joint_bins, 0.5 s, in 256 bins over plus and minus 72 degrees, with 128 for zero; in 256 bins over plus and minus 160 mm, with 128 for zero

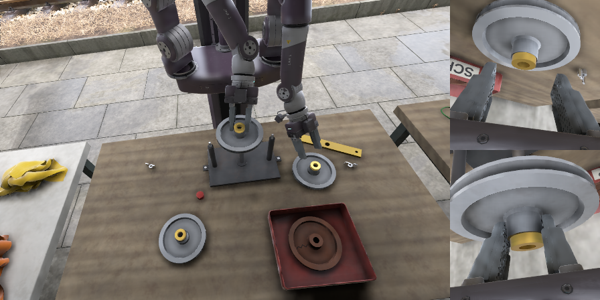R joints -48 -8 51 99 -67 38 118, 405 1 209, 62 -17 -77, 26 97 -1, 37. L joints -4 -8 78 94 -132 27 160, 438 240 83, 57 30 -77, -46 89 0, 62. Torso joints 751. Base. Camera 854 -45 716, -59 -1 -81, 9 99 -8

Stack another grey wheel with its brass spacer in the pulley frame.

127 129 129 127 126 128 130 0 128 129 131 125 126 128 130 167 128 128 128 128
